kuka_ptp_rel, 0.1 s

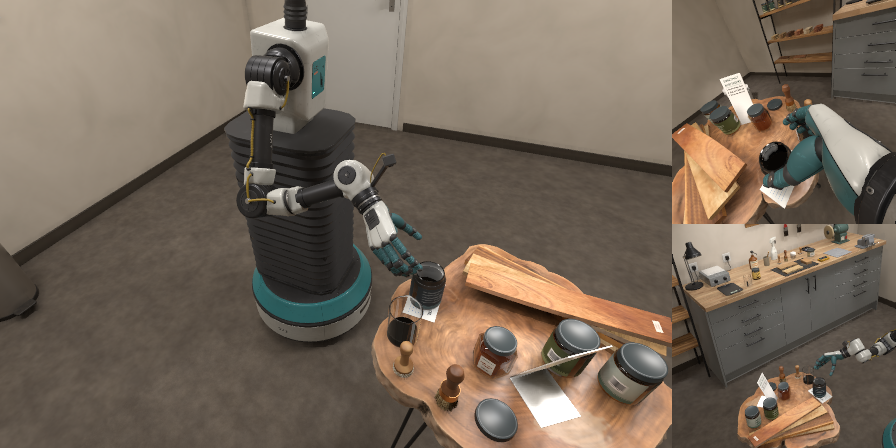R joints 7 32 117 -7 -70 109, 532 -413 153, 76 18 -63, 23 -97 0, 87, tips 15 -4 124, 21 98 125, 4 98 126, -13 98 122, -28 99 105. Torso joints 262. Camera 632 -1017 721, -34 69 -64, 91 42 -3

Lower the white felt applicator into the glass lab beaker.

GRIP(79.1)
SET_thumb({thumb_x 0.0, thumb_y -3.0, thumb_z 0.0})
SET_index({index_x -2.0, index_y 2.0, index_z 0.0})
SET_middle({middle_x 0.0, middle_y -23.2, middle_z -11.0})
SET_ring({ring_x 0.0, ring_y -21.0, ring_z -4.0})
SET_little({little_x 1.0, little_y -14.0, little_z 4.0})
